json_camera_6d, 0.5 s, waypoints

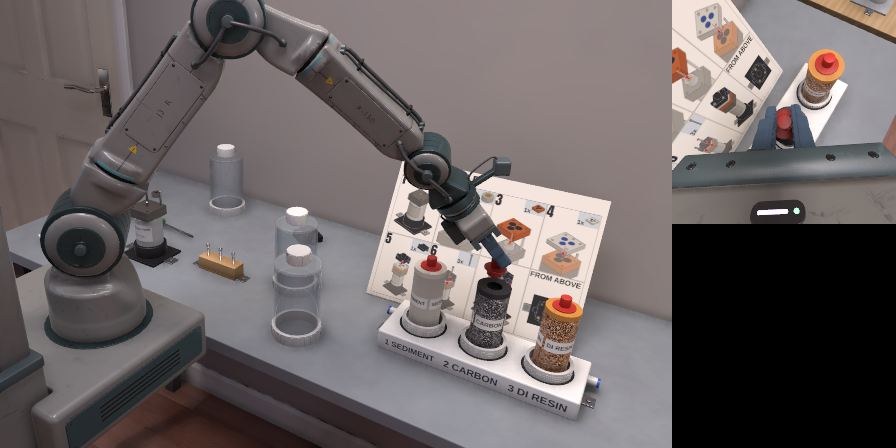R 276 55 1012, 61 68 41, 12 44 -89, 16. Base. Camera 1497, 6 -90 -44
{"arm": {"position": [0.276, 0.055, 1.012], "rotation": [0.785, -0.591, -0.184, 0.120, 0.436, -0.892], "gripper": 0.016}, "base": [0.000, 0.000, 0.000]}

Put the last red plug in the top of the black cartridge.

{"arm": {"position": [0.276, 0.057, 1.011], "rotation": [0.784, -0.592, -0.184, 0.120, 0.436, -0.892], "gripper": 0.000}, "base": [0.000, 0.000, 0.000]}
